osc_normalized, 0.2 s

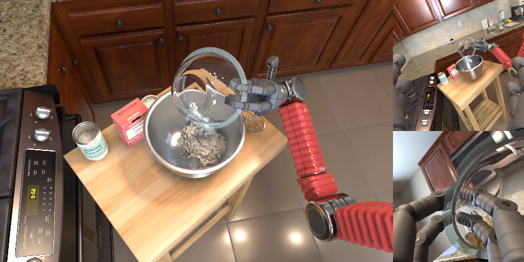R 271 -614 1213, 78 29 55, 56 -72 -41, 0, tips 18 -8 144, 18 5 145, -18 3 144, -18 -10 146. L 407 50 1425, -11 -99 -7, -92 13 -37, 126, tips 18 74 147, 18 -74 147, -18 -74 147, -18 74 147. Camera 439 -246 1738, -12 -49 -87, -98 20 2

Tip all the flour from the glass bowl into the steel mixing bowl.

[-0.053, -0.023, -0.012, 0.070, -0.162, 0.022, 1.00, 0.000, 0.000, 0.000, 0.000, 0.000, 0.000, 0.000, 0.000, 0.000, 0.000, 0.000, 0.000, 0.000, 0.000, 0.000, 0.000, 0.000, 0.000, -1.00, 0.000, 0.000, 0.000, 0.000, 0.000, 0.000, 0.000, 0.000, 0.000, 0.000, 0.000, 0.000]
